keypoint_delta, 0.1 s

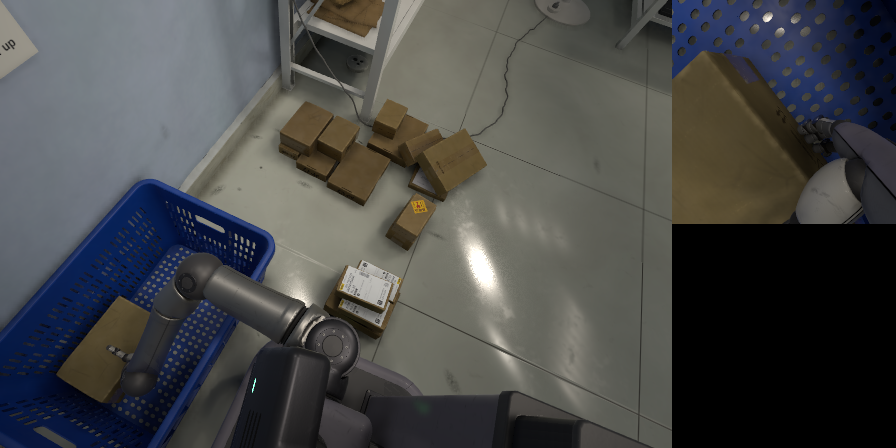R -450 1009 103, -84 38 40, 35 93 -14, 81, tips 13 -27 92, 17 107 92, 3 109 93, -11 106 91. Base. Camera 1104, 9 89 45, 100 -10 0

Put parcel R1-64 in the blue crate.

R486499506501497501499498501t500500500i500498501m500497501r500500500
